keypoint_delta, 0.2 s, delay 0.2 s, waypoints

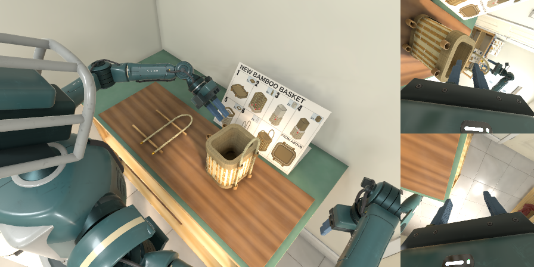R 366 668 200, 0 100 1, 98 0 -18, 73. L 79 655 607, 65 53 -55, 49 -84 -23, 26. Base. Camera 901, 0 78 63, 100 0 0

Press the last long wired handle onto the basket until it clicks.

R500500500 L462519544483590600450561588 B500500500
